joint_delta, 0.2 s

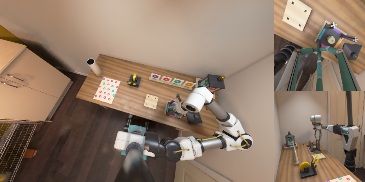R joints 101 75 -64 134 -69 110 -21, 307 -261 999, 1 0 -100, -11 -99 0, 0, tips 0 -4 199, 4 4 199, -5 3 199. Torso joints 250. Base. Camera 141 4 1748, 36 7 -93, 19 -98 0

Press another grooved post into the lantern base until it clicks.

R494504496503494495495502t500509497i488492496m512493496 T499 B500500500
